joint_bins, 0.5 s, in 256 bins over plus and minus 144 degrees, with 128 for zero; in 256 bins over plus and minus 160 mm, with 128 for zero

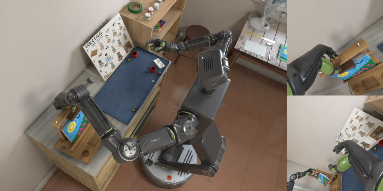R joints 77 89 -99 125 78 27 100, 445 -229 290, 26 94 23, 97 -25 -6, 51, tips 15 14 124, 23 79 125, 6 79 125, -10 40 66, -21 39 60. L joints 121 57 -102 77 85 -77 19, 570 409 330, -4 10 -99, -100 -4 3, 38, tips 16 -22 126, 23 -75 126, 3 -75 126, -10 -40 66, -21 -39 59. Torso joints 422. Base. Camera 80 718 1276, 19 -51 -84, -87 -49 10

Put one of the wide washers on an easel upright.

128 128 128 128 128 128 128 134 128 128 128 128 128 128 128 128 128 128 128 128 128 128 128 128 127 128 127 128 127 128 120 127 126 127 129 130 128 130 130 128 128 128 128 128 128 128 128 128 128 128
